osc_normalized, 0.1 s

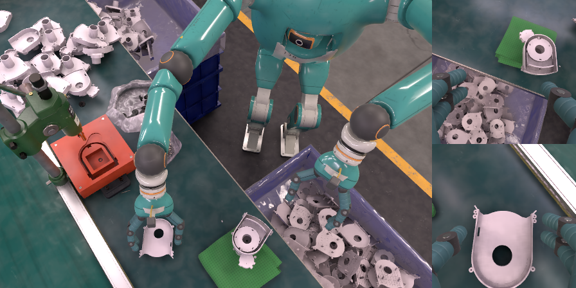R 816 -351 44, 56 8 -82, 23 -97 7, 88, tips 0 -53 145, 12 52 147, -12 52 146. L 723 0 181, 51 -27 -81, -45 -89 1, 87, tips 0 53 146, 12 -51 147, -12 -52 147. Camera 1014 -186 958, -48 -6 -88, -14 99 2

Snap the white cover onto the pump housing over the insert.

[0.022, 0.003, -0.026, 0.000, 0.000, 0.000, -0.40, 0.000, 0.000, 0.000, 0.000, 0.000, 0.000, 0.000, 0.000, 0.000, 0.000, 0.000, 0.000, 0.000, 0.000, 0.000, -0.39, 0.000, 0.000, 0.000, 0.000, 0.000, 0.000, 0.000, 0.000, 0.000]
